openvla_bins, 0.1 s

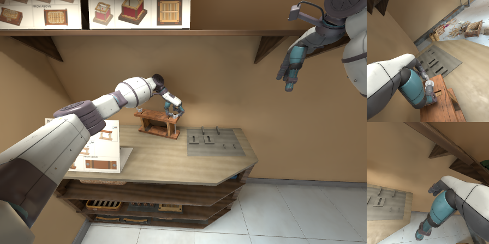R 384 -156 460, 0 81 58, 42 -52 74, 119, tips 21 -14 152, 30 130 154, 6 130 155. L -60 -44 859, 1 81 58, -99 -9 14, 14, tips 31 -36 133, 25 -84 136, 9 -55 79. Camera 642, 0 -82 -58

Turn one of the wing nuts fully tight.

128 128 128 128 128 128 255 128 128 128 128 128 128 128 128 128 127 128 128 128 121 125 0 129 130 130 127 127 131 128 128 129
